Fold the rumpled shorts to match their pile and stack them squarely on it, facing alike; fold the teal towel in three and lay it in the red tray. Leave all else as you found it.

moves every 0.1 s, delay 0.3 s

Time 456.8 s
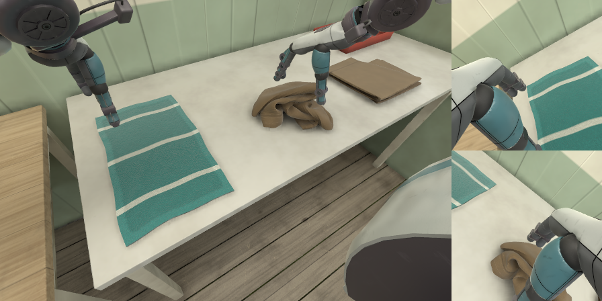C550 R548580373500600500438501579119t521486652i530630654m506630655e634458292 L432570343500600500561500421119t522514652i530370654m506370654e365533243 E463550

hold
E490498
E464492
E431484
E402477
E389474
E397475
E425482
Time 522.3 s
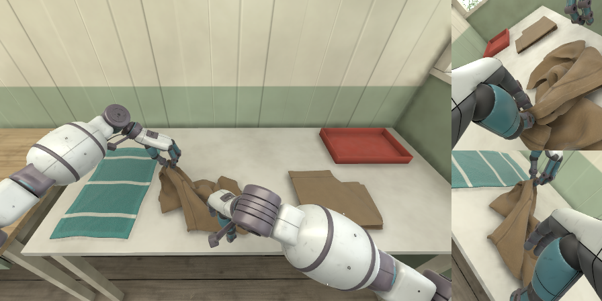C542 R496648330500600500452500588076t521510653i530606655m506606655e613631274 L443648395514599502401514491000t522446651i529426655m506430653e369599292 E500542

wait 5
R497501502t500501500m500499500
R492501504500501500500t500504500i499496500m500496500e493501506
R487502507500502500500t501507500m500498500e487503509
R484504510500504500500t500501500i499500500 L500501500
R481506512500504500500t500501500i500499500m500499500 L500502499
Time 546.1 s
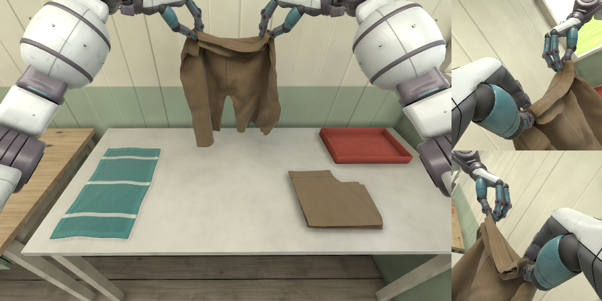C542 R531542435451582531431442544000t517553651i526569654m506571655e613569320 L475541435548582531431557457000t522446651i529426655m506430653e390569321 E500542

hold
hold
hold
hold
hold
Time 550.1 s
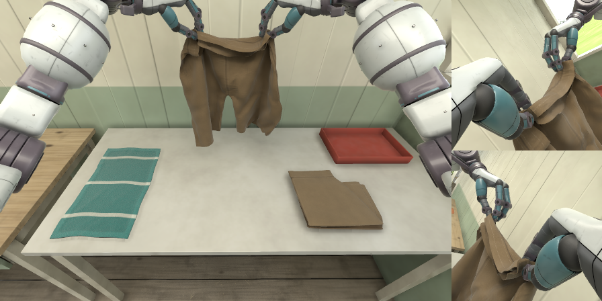C542 R531542435451582531431442544000t517553651i526569654m506571655e613569320 L475541435548582531431557457000t522446651i529426655m506430653e390569321 E500542

hold
hold
hold
hold
hold
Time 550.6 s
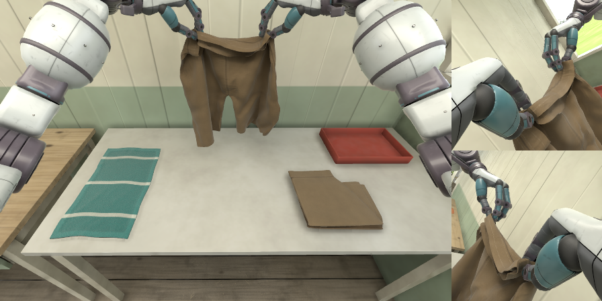C542 R531542435451582531431442544000t517553651i526569654m506571655e613569320 L475541435548582531431557457000t522446651i529426655m506430653e390569321 E500542

hold
hold
hold
hold
hold
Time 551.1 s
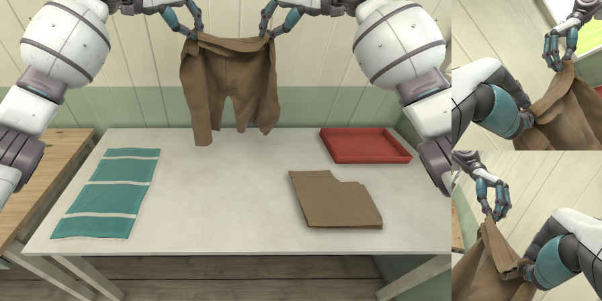C542 R531542435451582531431442544000t517553651i526569654m506571655e613569320 L475541435548582531431557457000t522446651i529426655m506430653e390569321 E500542

L500500501
R504500505 L504500505
R508500512 L508500511
R513501520 L513501519500499500500
R517502526500501500500 L517504526
R519505530 L521507531500499500500e528488516
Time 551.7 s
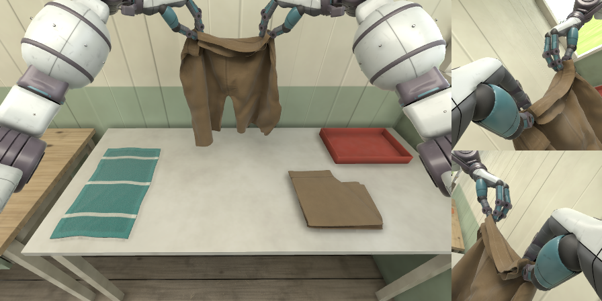C542 R531542435451582531431442544000t517553651i526569654m506571655e613569320 L475541436548582531431557457000t522446651i529426655m506430653e391569322 E500542

R521506532 L522507532
R520507531500501500500 L521507531500498500500
R519509529500502499500 L520509528
R518510526 L518511525501498500500
R516511523501502499500 L516512523501498500500
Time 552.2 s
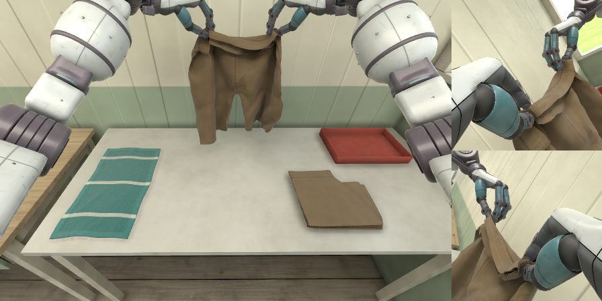C542 R540544449451582530431442544000t517553651i526569654m506571655e605564325 L484543449548582531431557456000t522446651i529426655m506430653e403564329 E500542

R514512520 L513513520
R511513517 L512514517501498500500
R509514514 L510515514
R507514511500502500500 L507515511500498500500
R506515507 L505515507
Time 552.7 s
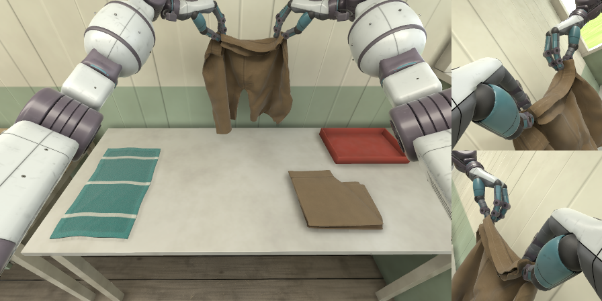C542 R549550462452582531432443545000t517553651i526569654m506571655e596556331 L493550462548582531432557454000t522446651i529426655m506430653e419559335 E500542

R504516504 L503516504
R501518501500500499500 L501519500500500501500
R498521498500499498500 L499522498
R497525496500499498500e507515496 L497525496500501501500
R496528494499499498500 L497528494499502501500
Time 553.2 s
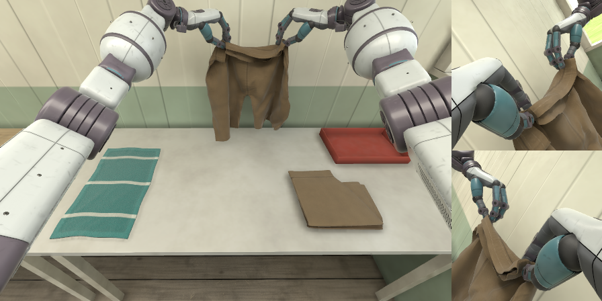C542 R552558467452582532433442547000t517553651i526569654m506571655e591553333 L497558467547582532433557453000t522446651i529426655m506430653e426560336 E500542

R497530492499499499500 L496529492499502501500e490516495
R496531491499498499500 L496531490499502502500
R496532490 L494532490
R494528490500498499500 L495529489499502501500
R495527489499498498500 L494527489499502501500
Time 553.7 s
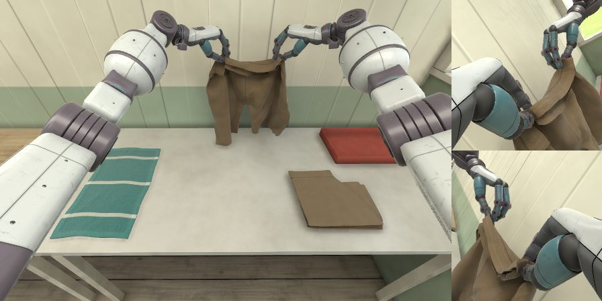C542 R551571465454584530430445546000t517553651i526569654m506571655e594562331 L496571465546583530431555454000t522446651i529426655m506430653e423568334 E500542

R494524489499498498500 L494524489499502502500
R494522487499498498500 L494523488499502502500
R493521486499497498500 L494521486499503502500
R492520485498497498500 L493521484498503502500
R491520484498497498500 L491518483498503503500
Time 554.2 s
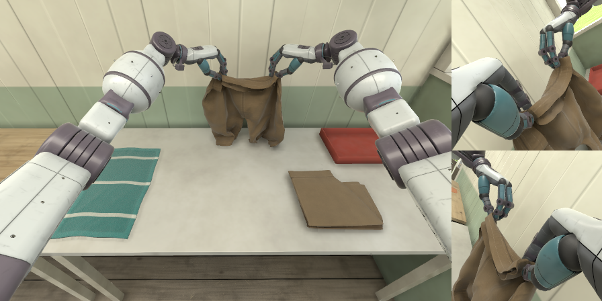C542 R548586460456585528427448545000t517553651i526569654m506571655e597573327 L493587459544585528428552455000t522446651i529426655m506430653e418578330 E500542

R491519482499497497500e511514490 L490519482498503503500
R490519480499496497500e512514489 L490518481499503502500e482510490
R490516479499496498500 L490518479498503502500
R488518478498497498500 L490517478498504503500
R489517477498497498500 L489517477498504502500
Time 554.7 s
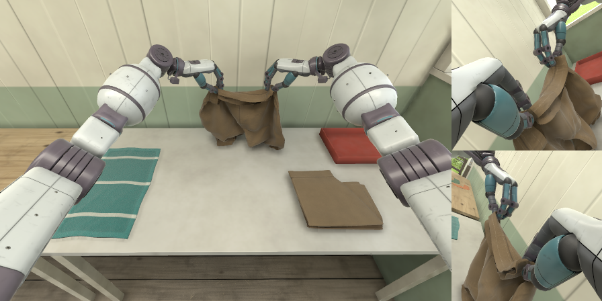C542 R544597451458588524423452542000t517553651i526569654m506571655e601582322 L489597451541588524423548457000t522446651i529426655m506430653e411585326 E500542

R488517476498497498500 L489516477499503502500
R489516476499497498500 L489516476499503502500
R489516476499497497500 L489515475498503503500
R490516476498497497500 L490516475498503503500
R489516475498496498500 L490516475498503503500
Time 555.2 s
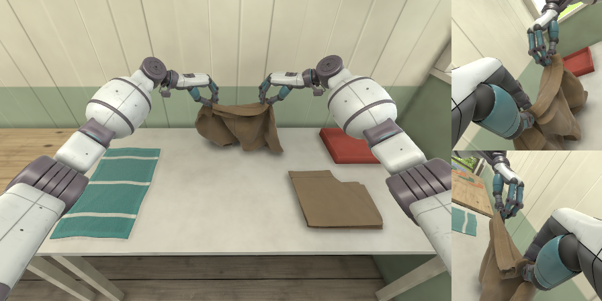C542 R539606440461590519419457539000t517553651i526569654m506571655e606590316 L484607440539590520419544460000t522446651i529426655m506430653e401592319 E500542

R490516475498496498500e511508488 L491517475498503502500
R491516475499497498500 L491515475498503502500
R492515476499497498500 L493516475498504502500
R493516476498497497500 L493516476498504503500e485504487
R493517477498497497500 L494517477498503503500e485503488
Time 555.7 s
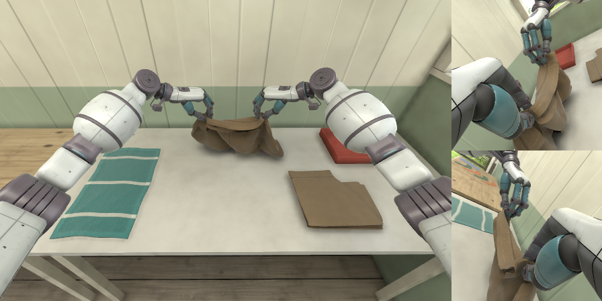C542 R533615427465592515415462535000t517553651i526569654m506571655e612596309 L478615427535592516415539463000t522446651i529426655m506430653e392598311 E500542

R494517477499497497500 L495515478499503503500
R495518477499497497500 L496518476499504503500
R496516477499497497500 L497517477498504504500
R496515477498496497500 L497515477498504504500
R496517477498496497500 L497516477499505504500
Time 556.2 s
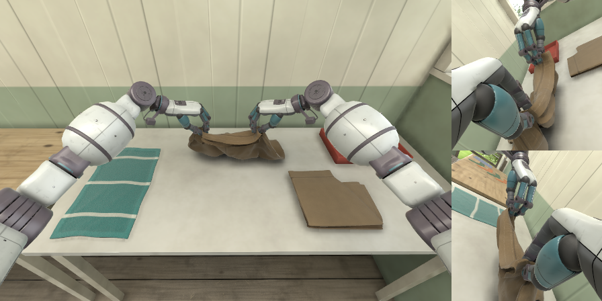C542 R530624414469594512411467532000t517553651i526569654m506571655e617601303 L475624414531594512412534467000t522446651i529426655m506430653e384601304 E500542

R495517477499497497500 L496518477499505504500
R495517477499497497500 L497517477498504504500
R496516476499497497500 L497516476498504504500
R497516476499497497500e509502490 L497515476499504504500
R497517476499497497500 L498516476499504504500
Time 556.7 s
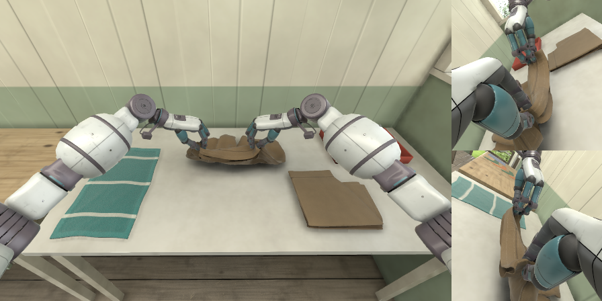C542 R528633402474596508408472528000t517553651i526569654m506571655e621604297 L473633402525596508407527474000t522446651i529426655m506430653e379604298 E500542

R496516477499497497500 L498517476498504505500
R496517476498497497500 L498517476498504505500e491499492
R497516476498497496500 L498516476499505504500
R498516476499497496500 L498516476499504504500
R498516476499497497500 L500516475499504504500
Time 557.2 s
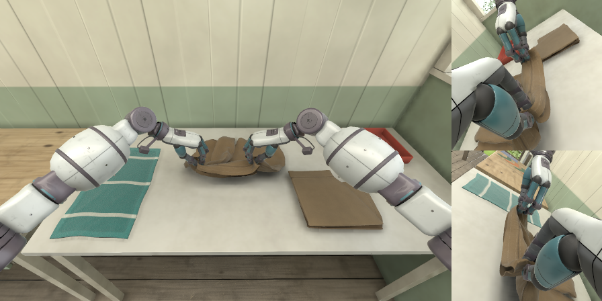C542 R526641390478597506405478523000t517553651i526569654m506571655e625606292 L471642389518598505404519479000t522446651i529426655m506430653e375605292 E500542

R499515478499497497500 L500514478499504504500
R499512481499497498500 L500512481499504503500
R499510485499498498500 L500509485498503502500
R499507489 L500507489
R500502495 L500503495499501501500
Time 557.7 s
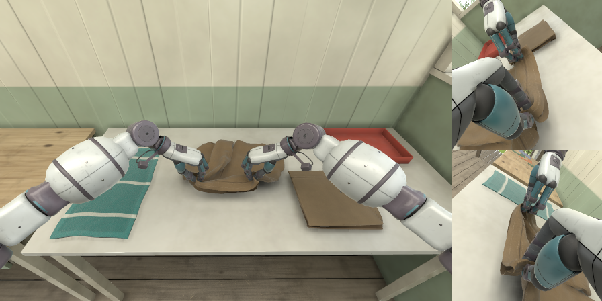C542 R525650377484599503403484519000t517553651i526569654m506571655e628608286 L471650377511599502402511486000t522446651i529426655m506430653e370606287 E500542

hold
R500500500
hold
hold
hold
